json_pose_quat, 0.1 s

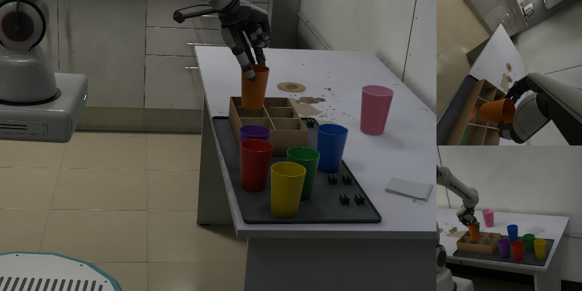R 611 154 197, 44 -10 -89, 23 97 0, 63, tips 22 24 176, 34 108 178, 9 109 178, -14 61 80, -31 60 72. Camera 452 -1637 739, 4 92 -39, 100 -2 6
{"arm": {"position": [0.611, 0.154, 0.197], "rotation": [0.231, 0.114, 0.966, -0.026], "gripper": 0.063, "thumb": [0.022, 0.024, 0.176], "index": [0.034, 0.108, 0.178], "middle": [0.009, 0.109, 0.178], "ring": [-0.014, 0.061, 0.080], "little": [-0.031, 0.060, 0.072]}}

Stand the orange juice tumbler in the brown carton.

{"arm": {"position": [0.611, 0.153, 0.193], "rotation": [0.230, 0.114, 0.966, -0.025], "gripper": 0.048, "thumb": [0.022, 0.033, 0.175], "index": [0.033, 0.104, 0.178], "middle": [0.009, 0.103, 0.177], "little": [-0.031, 0.060, 0.073]}}
